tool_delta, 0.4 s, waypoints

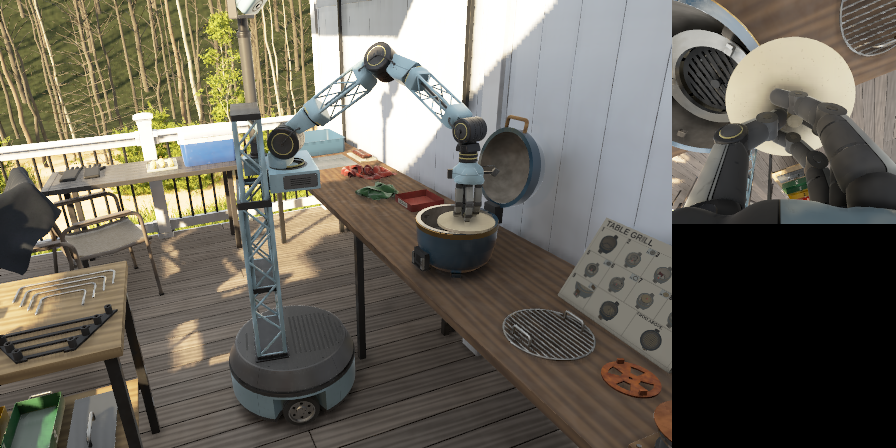R 412 614 1527, -1 100 -8, -8 -8 -99, 13, tips 0 -7 174, 30 -9 172, 0 29 179, -30 -9 172. Base. Camera 894, -2 38 92, 100 5 0

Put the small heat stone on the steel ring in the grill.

R523388507500501487487t500515492i500499500m500476493r500499500 B500500500
